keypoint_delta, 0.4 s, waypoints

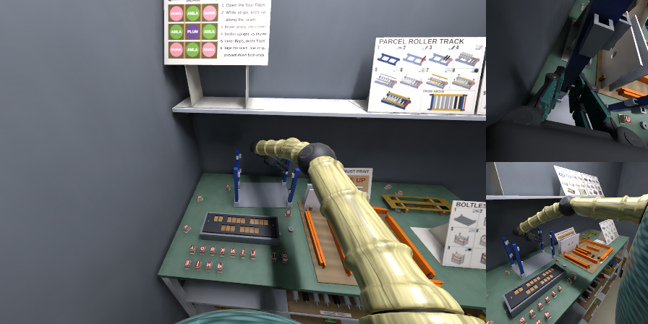R 264 637 841, 79 62 -2, -2 0 -100, 19. Base. Camera 806, 0 58 81, 100 0 0

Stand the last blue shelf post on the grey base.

R500506500500501489501501513 B500500500
